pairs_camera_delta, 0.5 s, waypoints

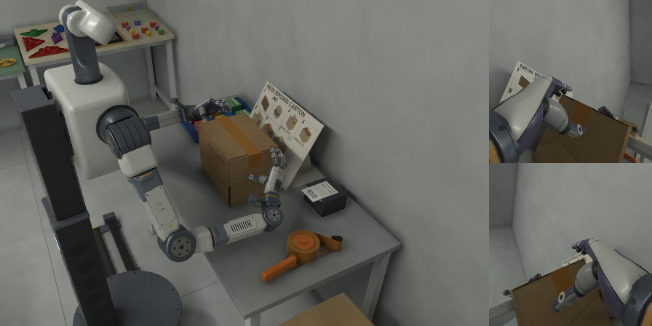R 58 -3 1587, -46 -53 71, 67 -73 -11, 96, tips 15 -23 117, 21 112 121, 4 112 122, -13 113 118, -28 108 99. L -117 -200 1866, 46 53 -72, -70 71 7, 85, tips 15 3 124, 21 -96 127, 4 -97 125, -13 -98 122, -28 -98 106. Base. Camera 1154, 0 -80 -59

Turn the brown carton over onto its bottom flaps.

R: position x=-18 y=+19 z=+54 rotation rx=-0.1 ry=+0.0 rz=-0.1 grip=-3 thumb thumb_x=+0 thumb_y=+14 thumb_z=+6 index index_x=+0 index_y=-16 index_z=+4 middle middle_x=+0 middle_y=-15 middle_z=+3 ring ring_x=+0 ring_y=-15 ring_z=+3 little little_x=+0 little_y=-10 little_z=+6 | L: position x=+17 y=+57 z=+3 rotation rx=+0.2 ry=+0.1 rz=+0.1 grip=+1 thumb thumb_x=+0 thumb_y=+0 thumb_z=+0 index index_x=+1 index_y=-4 index_z=-2 middle middle_x=+0 middle_y=+0 middle_z=+0 ring ring_x=+0 ring_y=+0 ring_z=+0 | base forward=+0 left=+0 turn_left=+0.0
